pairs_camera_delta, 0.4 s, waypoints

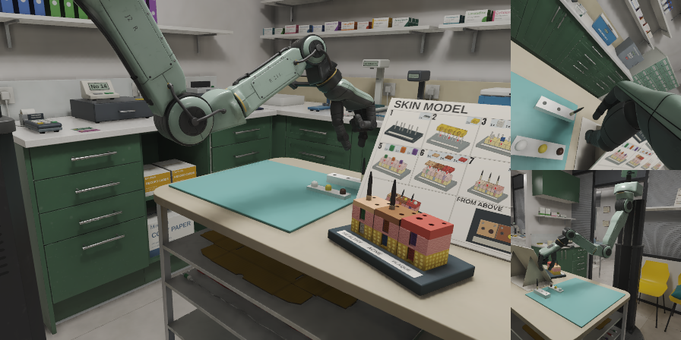R 256 -73 1000, 15 98 10, 88 -18 44, 14, tips 20 33 149, 20 79 150, 8 53 89, -13 48 80. Base. Camera 347, 1 -96 -27

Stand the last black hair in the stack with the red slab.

position x=+41 y=+26 z=+50 rotation rx=+0.5 ry=+0.0 rz=-0.4 grip=+1 thumb thumb_x=+0 thumb_y=+0 thumb_z=+0 index index_x=+0 index_y=-1 index_z=+0 middle middle_x=+0 middle_y=+0 middle_z=+0 ring ring_x=+0 ring_y=+0 ring_z=+0 | base forward=+0 left=+0 turn_left=+0.0
